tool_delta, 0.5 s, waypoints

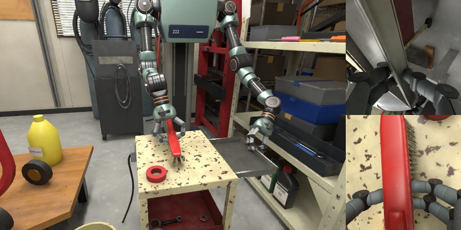R -2 368 656, 26 90 -34, -97 24 -9, 27, tips 0 -30 130, 12 16 130, -12 11 129. L 352 433 708, -50 65 -57, 81 58 -6, 0, tips 0 7 144, 12 -9 146, -12 -10 146. Camera 412, 0 37 93, 100 -1 0

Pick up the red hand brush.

R515414528505496486485t500514495i500484490m500495497 L500500499501500500500t500485493i500515492m500525485
